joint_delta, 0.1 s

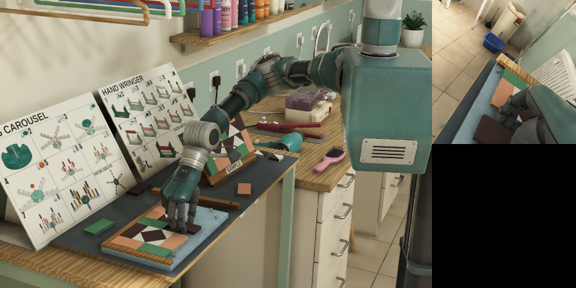R joints 70 53 -97 111 74 -36 -7, 459 -59 921, 1 2 -100, 39 92 2, 31, tips 14 16 124, 24 62 126, 6 63 125, -10 43 56, -22 42 51. Torso joints 789. Base. Camera 245 1249 1609, 10 -93 -34, -99 -11 1

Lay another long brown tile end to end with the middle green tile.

R500501500496508501491485t500504500i500498500m500498500r500499500l500500500 B500500500
